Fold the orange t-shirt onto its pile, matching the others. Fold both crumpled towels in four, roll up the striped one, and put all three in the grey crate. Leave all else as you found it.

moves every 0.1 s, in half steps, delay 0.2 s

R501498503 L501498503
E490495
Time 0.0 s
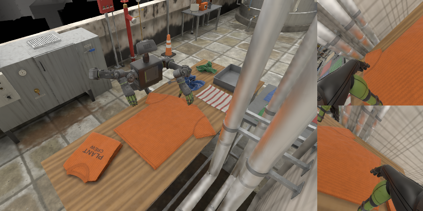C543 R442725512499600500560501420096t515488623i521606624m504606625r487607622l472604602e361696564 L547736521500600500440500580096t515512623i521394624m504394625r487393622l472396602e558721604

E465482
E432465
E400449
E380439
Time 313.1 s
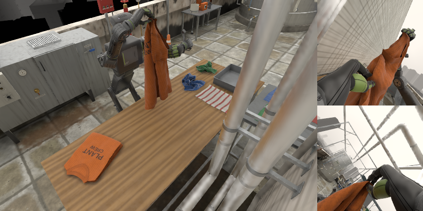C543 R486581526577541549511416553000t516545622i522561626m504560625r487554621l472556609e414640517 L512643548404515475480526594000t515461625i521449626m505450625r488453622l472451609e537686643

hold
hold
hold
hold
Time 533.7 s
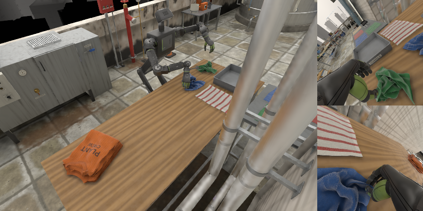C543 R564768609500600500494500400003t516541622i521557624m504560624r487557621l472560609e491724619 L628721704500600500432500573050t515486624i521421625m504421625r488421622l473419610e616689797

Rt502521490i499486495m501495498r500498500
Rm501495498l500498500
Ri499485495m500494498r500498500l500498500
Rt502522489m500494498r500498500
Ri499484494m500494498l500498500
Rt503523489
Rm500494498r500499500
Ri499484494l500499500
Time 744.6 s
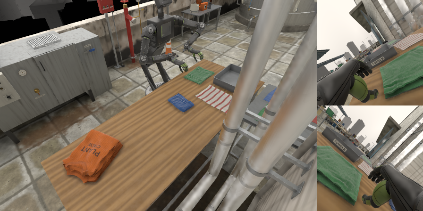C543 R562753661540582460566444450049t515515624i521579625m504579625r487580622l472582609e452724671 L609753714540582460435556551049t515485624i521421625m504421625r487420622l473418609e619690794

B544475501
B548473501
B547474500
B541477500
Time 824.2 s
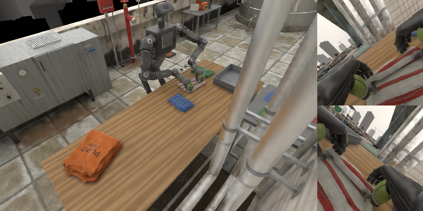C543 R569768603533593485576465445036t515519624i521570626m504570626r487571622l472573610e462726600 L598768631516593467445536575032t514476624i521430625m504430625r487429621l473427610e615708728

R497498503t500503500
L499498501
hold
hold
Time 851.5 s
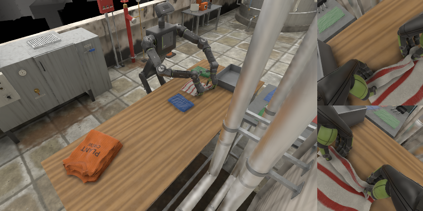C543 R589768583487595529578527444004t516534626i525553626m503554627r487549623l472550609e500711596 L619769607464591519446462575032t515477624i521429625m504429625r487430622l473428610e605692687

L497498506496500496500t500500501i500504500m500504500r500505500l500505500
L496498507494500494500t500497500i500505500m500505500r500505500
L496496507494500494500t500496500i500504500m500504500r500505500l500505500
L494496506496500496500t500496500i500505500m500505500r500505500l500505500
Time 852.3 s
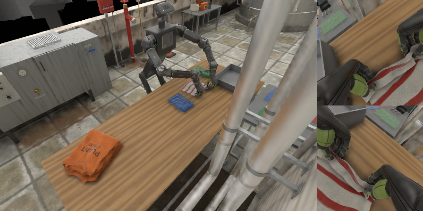C543 R589768583487595529578527444004t516534626i525553626m503554627r487549623l472550609e500711596 L619770608468594515444469577014t515469625i521440626m504440626r487444622l473442609e608691691

Li500509499m500508499r500506500l500505500
Li500507499m501503499l500504500
Lt499495499m501504498
Lt501482495i499506497m501507496
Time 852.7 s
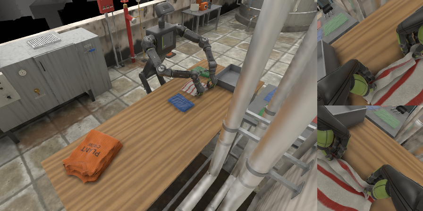C543 R589768583487595529578527444004t516534626i525553626m503554627r487549623l472550609e500711596 L619770608470594514444471577010t516471625i521448626m503443627r487450622l472448609e609691692

Lt502470490i498510495m501511495l500501500
Lt503463484i498513493m501512494
Lm500511495
R497498503499500499500 L497496503499500499500t502465485i499514493
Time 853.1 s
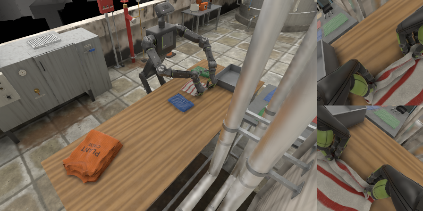C543 R589768583487595529578527444004t516534626i525553626m503554627r487549623l472550609e500711597 L619770608469594514444470577004t517469625i520454624m504447625r487452622l472451609e609691692

R497496503496500496500 L497494503494500494500
R494492503492500492500 L497490506490500490500m501507497
R494488506487500487500 L496486507486498486500i497520491m502508497
R493488507484500484500t503539483e467506490 L493482510483498483500t502470486
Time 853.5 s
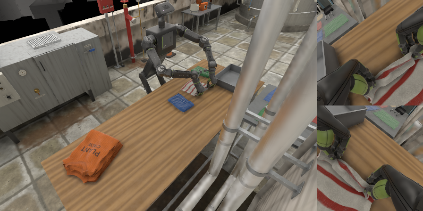C543 R589768583490596527578524443004t516534626i525553626m503554627r487549623l472550609e498712596 L619770608472595511443474578000t517462624i522448626m503450624r487452622l472451609e611690695

R493488507483500483500 L492482511482500482500
R494488506482500482500 L490484510482500482500m500508496
R493492507482500482500t503538482i494481491m502486493 L490488510482500482500
R492494508482500482500t503538482 L489490511480500480500t502470486e510506527
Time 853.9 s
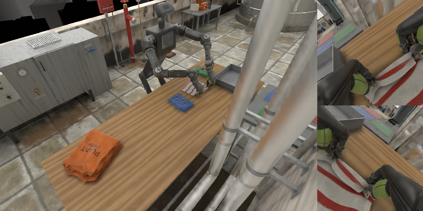C543 R588766583500599516580510441004t516535626i526553626m503554627r487549623l472550609e492713594 L618767609483599500441490580000t517462624i522448626m505450625r487452622l472451609e614687700

R492494508482500482500i495479491 L489490511480500480500m500509496
R492494508482500482500 L487490513480500480500
R492494508482500482500 L487492513480500480500t502469485i497521490
R493494510480498480500 L486490514480500480500
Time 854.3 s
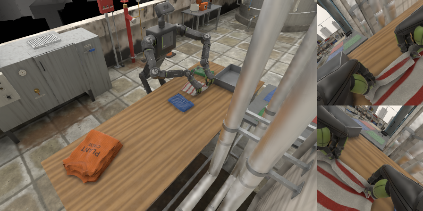C543 R587764584515599501580488441004t515536626i522555627m502554628r487548622l472550609e482718595 L616765611499599484441512580000t517462624i522448626m504450625r487452622l472451609e617690708

R493496510480498480500t504538482 L484492516482500482500i497522490m502509495
R490498510482500482500 L484494516482500482500
R492498508486500486500 L487496513484500484500
R494498506490500490500 L492496508489500492500
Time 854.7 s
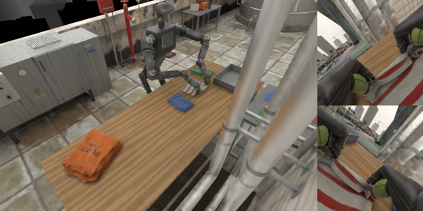C543 R586763585528595488577470444004t515536626i523554627m502554628r487548622l472550609e477723597 L614763613512595472443529577000t517461624i521447626m503450626r487452622l472451609e617695713

R497498503494500494500 L496498504494500494500
hold
hold
hold
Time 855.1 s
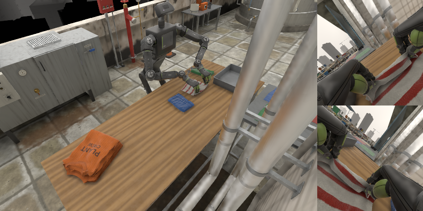C543 R586763586536591481574460447003t515536626i523555627m501555628r487548622l472550609e474726600 L613763615519591464446540574000t517461624i522448626m505450626r487452622l472451609e616700717

hold
hold
L499496501
L497496500
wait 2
R499498501499500499500
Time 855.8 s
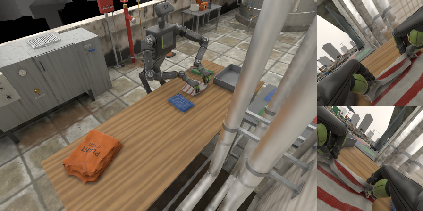C543 R586763586536591481574460447003t515536626i523555627m501555628r487548622l472550609e474726600 L612763615520591464446541574000t517461624i522448626m505450626r487452622l472451609e616700716

R499500504496500496500 L499500504496500496500
R496504507492500492500 L494504506492500492500e496514504
R492506508486500486500 L490506510484500487500e492524508
R489510511482500482500 L489508511480500483500
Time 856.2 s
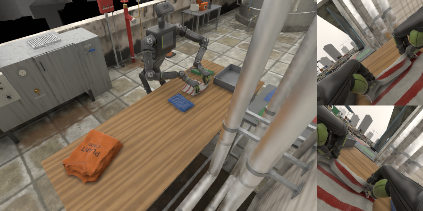C543 R586763586538590479574457448003t515536626i523555627m501555628r487548622l472550609e473727600 L612763615522590463447543573000t517461624i522448626m505450626r487452622l472451609e616701717

R490508513482498482500 L487510513482500482500
R490508513484498484500 L487510513484500484500
R490506510486500486500 L489508511486500486500
R489508511486500486500e486522528 L489506511486500486500
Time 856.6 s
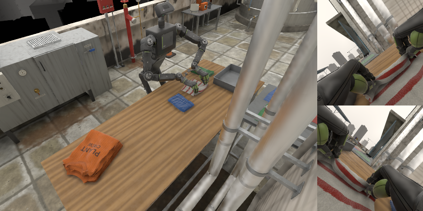C543 R584765588550580467567441455003t515537626i523555627m501555628r487548622l472550609e467734608 L610765617533580450454560566000t518461624i522447626m505450626r487452622l472451609e613709720

R489506511487500487500 L487506513487500487500
R490506513489500489500 L487506513489500489500
R490504510492500492500 L487504513493500493500
R490504510 L489504511497500497500
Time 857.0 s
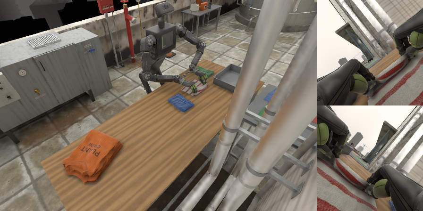C543 R582766590557572460560431461003t515537626i523555627m501555628r487548622l472550609e464739614 L608767619540572443461570560000t518461624i522447626m505450626r487452622l472451609e610714722

R490504510 L490504510
R490504510 L490506510e499500499
R492504508 L490504510
R493502507 L493500507
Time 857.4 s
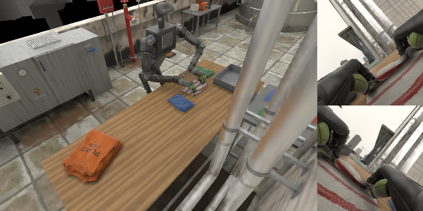C543 R580768592558570459559429462003t515537626i523555627m501555628r487548622l472550609e462740617 L606768621541571442462571559000t518461624i522447626m505450626r487452622l472451609e609715722

hold
hold
hold
R499496501t503534485i497480492m503487493r500500499l500501500 L499496501t501474488i497520491m500508495r500499500l500498500
R499494501501500501500t502519492i498493497m503495495r500506500l499506501 L499494501501500501500t499487494i498509496m499500497r500493500l498493501
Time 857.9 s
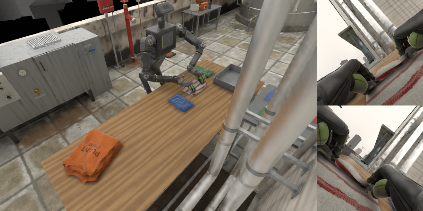C543 R579768593558570459559429462003t515537626i523555627m501555628r487548622l472550609e461740617 L605768622541571442462571559000t518461624i522447626m505450626r487452622l472451609e609715723

R497494500508500508500t501501497i501502498m502504497r500508500l499512501 L500494503508500508500t498502500i499494500m500491499r500491500l499487500
R499492499517500517500t501500499i503500499m502501498r500507500l500506500 L500496506517500517500t498504501i499496499m500494500r500491500l500489500
R500490500521502521500t500491499i501508498m501508498r500513500l501508499 L500492506521500521500t498511501i500491498m500490500r500493499l501491500
R501488499521502521500t499493500i500506498m501506499r500508500l501506499 L501488501521500521500t499508501i500494499m500495500r500494500l501496500
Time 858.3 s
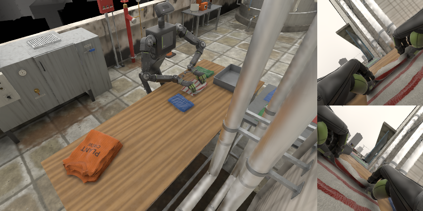C543 R579768593555575462562434459007t515536624i521558626m503558626r487554622l471558610e461739616 L605768622538575446458566562002t516460623i521444626m504444625r487445622l471442610e610714723

R501486499521500521500t499487499i500513498m500513499r501508499l500510500 L501486499521500521500t500509500i500491500m500492500r500491500l501493499e520462491
R503484494523500523500t500494500i500506500m500506500r500505500l500508500 L503484497520500520500i500495500e520460486
R504482493523500523500t500492500i500508501m500508501r500510500l500511500 L506482494520500520500t500508500i500492500m500491500r500490500l500491500
R508482492523500520500m500505501r500509500 L507482493520502520500t500505500i500496500m500495500r500495500l500495500
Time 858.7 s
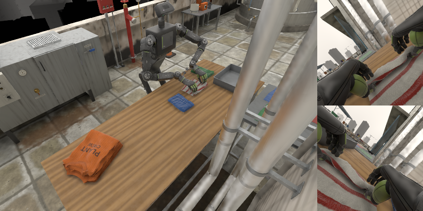C543 R579766593539589477573455448031t515524624i521570624m504569624r488566622l472568609e466732605 L605766623523589460448546572023t515472624i521434625m504434625r487434621l473432609e615706722

R508484492520500517500 L508484492517500517500t500505500i500495500m500495500r500495500l500495500
R507488493516500516500t500499500m500501500r500501500e530470476 L510490493517500514500i500498500
R508490492513500513500 L510492490516500513500
R510490490511500511500t500501500i500499500m500499500 L513492487513500513500
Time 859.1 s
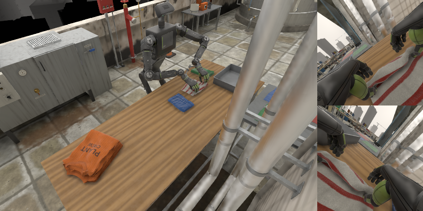C543 R581764591527596490577472444039t515520624i521574625m504574625r488575622l472576609e471727600 L607764621512595471444530577035t515478624i521428625m504428625r487428622l473426609e617700720

R510494490513500513500 L513494487513500513500
R510492490511500511500r500497500l500497500 L513494487513500513500
R510492490511502511500t501505500i500498500m500499500r500494500l500494500 L514494486513500513500
R510494490511502511500t501500500i499500500r500497500l500497500 L514494486511500511500t500498500r500501500l500501500
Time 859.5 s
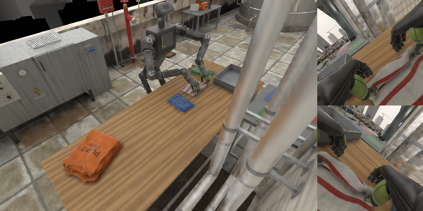C543 R583763589518598499580485442038t515520624i521573625m504573625r488574622l472576609e477722597 L609763619502598481441517579036t515479624i521428625m504427625r487427622l473425609e618694716

R510494490511500511500t500504500i500497500m500498500r500496500l501496500 L513494487511500511500t500499500m500501500e499472473
R508496489511500511500t500498500i500501500m499500500r500504500l501503500 L513496490513500513500t500501500r501500500l499500500
R510496490514500514500i500501500r500504500 L511498489514500514500t500501500r500499500l500499500
R510500490517500517500t500497500i500502500m500502500r500505500l500505500 L511502489518500516500t500502500i500499500m500499500r500498500
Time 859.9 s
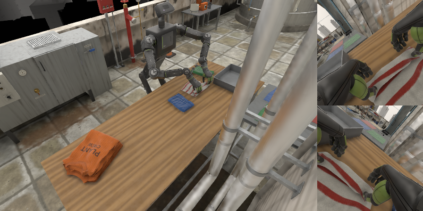C543 R585762587508599508580499441033t515523624i521571625m504572625r488569622l473571609e484718595 L613762616491599491440502580035t515478624i521428625m504428625r488428622l472425609e618687710

R510504490518500518500 L510504490520500520500l500499500
R508508492518500518500 L508508492520500520500
R504504496511500511500 L504504496511500511500
L497500500504500504500
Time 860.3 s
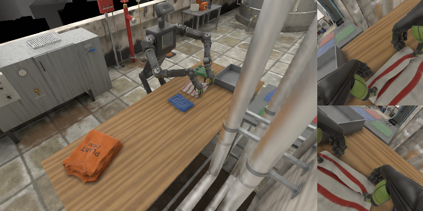C543 R587764585494597522579518442038t515520624i521573625m504574625r487574622l473576609e493714595 L615764614478597505441482579038t515480624i521427625m504427625r488426622l472424609e616685702

R496496501500500500500
R497496503
R500498500t500502500r500499500l500499500 L499496501t500499500r500501500l500501500
R507500493501500501500t500501500i500499500m500499500 L504498499501500501500i500501500
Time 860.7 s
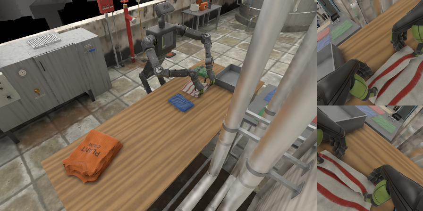C543 R587764585493597524579520442038t515520624i521573625m504574625r487574622l473576609e495713595 L615764613476597507442479579038t515480624i521427625m504427625r488426622l472424609e615685701

R513500487503500503500r500498500 L507500493503500503500i500499500r500502500
R514500486504502504500t500505500i500497500m500498500r500499500l500499500 L508502492504500504500t500495500i500502500m500502500
R513502487504502504500t500499500i501500500m500499500r500499500l500498500 L507504493504500504500t500499500l500501500
R510504490504500504500t500505499i500497499m500498499 L504504493504500504500t500495499i500503500r500501500
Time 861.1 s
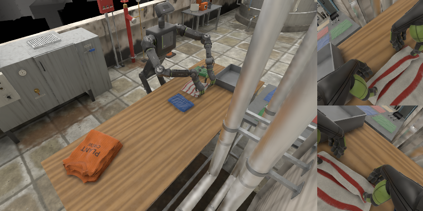C543 R590764582491596526578523442035t515522624i521572625m504573625r488572622l472575609e499711596 L616764612474596509442477578036t515478624i521427625m504427625r488428622l472425609e614686699

R508504492503500503500t500499500i500499500m500499500r500498500 L504506496504500504500t500501500m500501500r500501500l500502500
R507506493503500503500t500505500i499498500m500499500l500499500 L503506497503500503500t500497500r500501500
R504506496504500504500t500500501i500499501m500498501r500498500l500498500 L503506497503500503500t500502500i500499500r500502500l500502500
R503506497504500504500t500505499i500498500m500498500 L501508499504500504500t500496500i500502500m500502500
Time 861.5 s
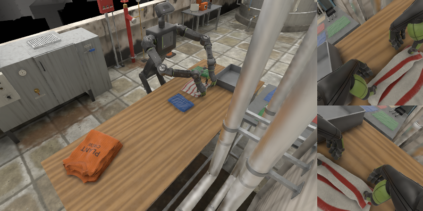C543 R592766580488595529578528443031t515525624i521570625m504571625r488571622l472573609e504710598 L617766611471595512443472577031t515475624i521430625m504429625r488429621l472427609e612688696

R500508497504500504500t499500500m500497500r500498500l500498500 L500510500504500504500t500499500m500503500r500502500l500502500
R500512500504500504500 L500510500506500506500t500493499i500504500r500502500l500502500
R499512501504500504500t500498501m500499500r500497500l500497500 L500510500506500506500t500498500i500503500m500504500r500504500l500504500
R497508503t501506499i500496500m500499500 L497508503501500501500t500493498i500503499m500502499r500503500
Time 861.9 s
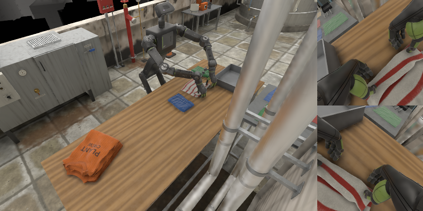C543 R593769580484593533577532445026t515527624i521568625m504568625r488569622l472571609e508708600 L618769610467593516444467576025t515472624i521432625m504432625r488431621l472429609e610690693

R496502504499500499500t500504500m500496500r500496500l500496500 L496504504497500497500t500499501i500504500m500504500r500504500l500504500
R493500504496500496500t500501500i500501500m500499500r500495500l500495500 L496500507496500496500t500495499i500503499m500502499
R493500504t501507498i500497499m500497499r500495500l500495500 L494500506t500501501i500502500m500503500r500504500l500504500
R494500506499500499500t500503500i500496500m500496500r500498500l500497500 L494498506499500499500t500499500m500501500r500505500l500505500
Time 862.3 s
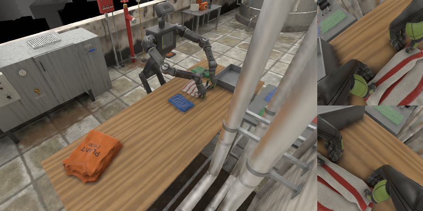C543 R592770580485593532577532445021t515530624i521565625m504565625r488564622l472566609e508709600 L618770611467593515444468577017t515468624i521437625m504436625r488436621l472433609e610691694

R496498504t500505499i500496500m500498500r500498500l500498500 L494498506499500499500t501491497i500504499m500502499e501494499
R496498504499500499500t499500501m500497500r500495500l500495500 L496498504t500498501i500502501m500504501r500505500l500505500
R494496506t500501501i500496500m500495500 L496496504r500505500l500505500
R492496506499500499500t500501501r500494500l501495500 L494496506499500499500t499502502i500502501m500503501r500505500l500505500
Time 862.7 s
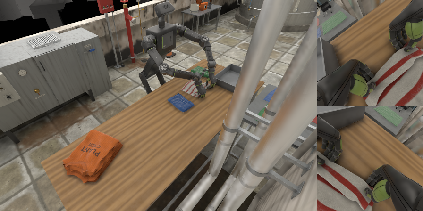C543 R592770581485594532577531444013t515534623i521562625m504562625r488560622l472562609e506710600 L617770611468594514444469577009t516463622i521439624m504438625r488441622l472439609e610690695

R492496506499500499500t500503500i500496500m500495500r500494500l501495500 L494494506497500497500t500497501i500505500m500506500r500505500l500505500
R494496506499500499500t500504500i500496500m500495500r500494500l500495500 Lt500495500i500506500r500505500l500505500
Rt500504500i500496500m500495500r500494500l500495500 L497496503t500494500i500506500m500506500r500505500l500505500
R499498501t500504500i500495500m500495500r500494500l500495500 Lt500494500i500506500m500506500r500505500l501505500
